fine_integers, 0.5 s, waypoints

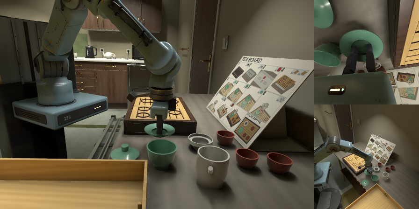R 637 -79 876, 0 0 -100, -36 93 0, 22. Base. Camera 855 -548 1098, -42 86 -28, 89 45 3
63711,-7912,87636,5763,-30850,-52,2153,0,0,0

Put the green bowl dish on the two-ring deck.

58137,72,92819,5802,-30836,-81,2429,-6,11,1
